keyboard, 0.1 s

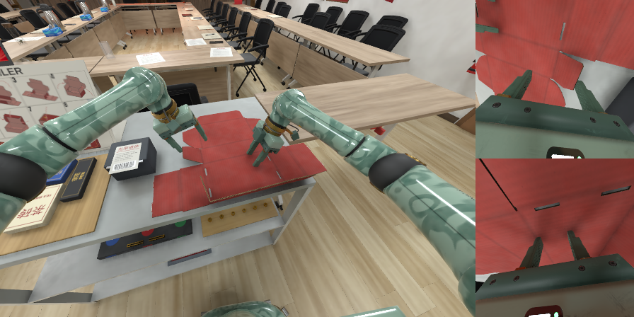R 56 420 381, -42 90 -13, 31 0 -95, 50. L -157 367 400, 29 95 10, -91 31 -28, 86. Base. Head -8 48. Camera 438, 0 75 67, 100 0 0

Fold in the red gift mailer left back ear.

L> x1
